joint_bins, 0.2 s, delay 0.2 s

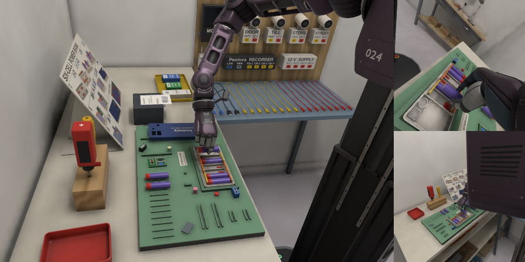R joints 36 76 -86 95 128 -27 -94, 314 -300 71, 0 0 -100, 33 94 0, 7, tips 13 25 104, 13 51 105, 5 38 53, -8 35 47, -18 35 43. Torso joints 870. Base. Camera 736 280 603, -45 -70 -55, -86 51 7

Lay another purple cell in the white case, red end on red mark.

128 127 127 126 127 129 129 0 128 128 128 128 128 128 128 128 128 128 128 128 128 128 128 128 128 128 128
